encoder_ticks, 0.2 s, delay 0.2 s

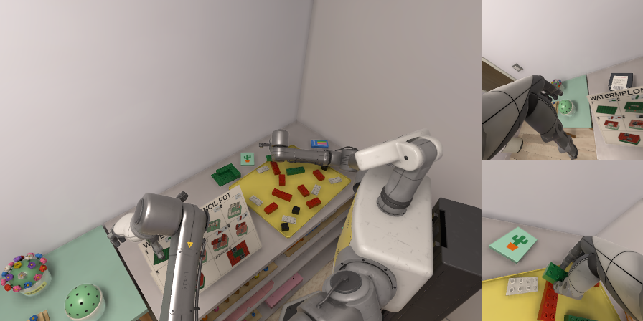R joints 8 50 -13 109 14 -99 87, 531 -551 876, 0 -1 -100, 39 -92 1, 14, tips 15 29 134, 18 70 135, 7 47 73, -11 44 64. L joints 62 70 -29 124 71 -98 59, 607 296 1238, 0 0 -100, -100 0 0, 104, tips 9 10 133, 25 -112 135, 6 -113 135, -11 -113 131. Torso joints 762. Base. Camera 198 563 1913, 31 -67 -68, -91 -41 -1
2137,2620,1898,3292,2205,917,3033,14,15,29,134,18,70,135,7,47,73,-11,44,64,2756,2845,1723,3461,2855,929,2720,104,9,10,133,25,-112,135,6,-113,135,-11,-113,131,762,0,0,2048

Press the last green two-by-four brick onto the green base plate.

2241,2591,1802,3256,2211,967,2966,0,17,54,126,20,47,126,7,48,68,-11,46,60,2754,2846,1723,3462,2855,930,2721,104,9,10,133,25,-112,135,6,-113,135,-11,-113,131,763,0,0,2048
